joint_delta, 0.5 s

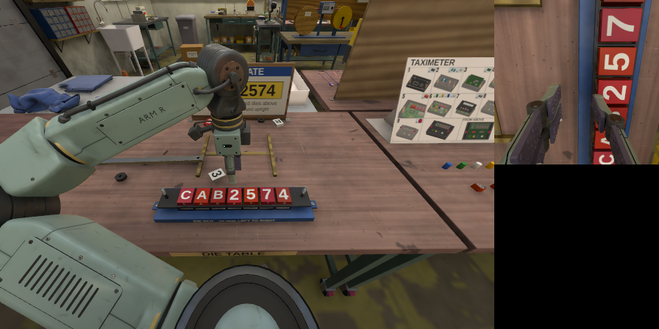R joints -75 107 59 125 -123 -103 31, 547 38 85, 0 -1 -100, -100 -1 0, 39. Torso joints 547. Base. Head 0 45. Camera 238 0 419, 71 0 -71, 0 -100 0

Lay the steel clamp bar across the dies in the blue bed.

R405504581339573491774500 B500500500
